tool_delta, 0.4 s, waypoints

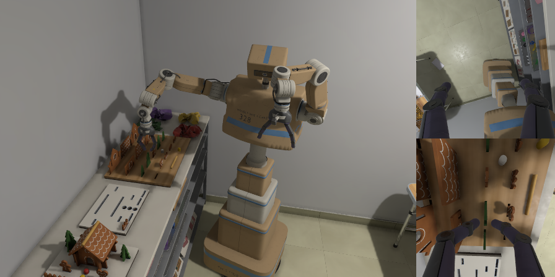R -307 970 1494, 0 100 0, 98 0 -19, 20, tips 0 -19 146, 0 18 147. L 310 694 1158, 0 100 0, -88 0 47, 126, tips 0 75 146, 0 -74 147. Base. Camera 1094, 2 51 86, 100 -3 0

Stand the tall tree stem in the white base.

R492500500500500500499t500500500i500501500 L500500500500500500500 B500500500
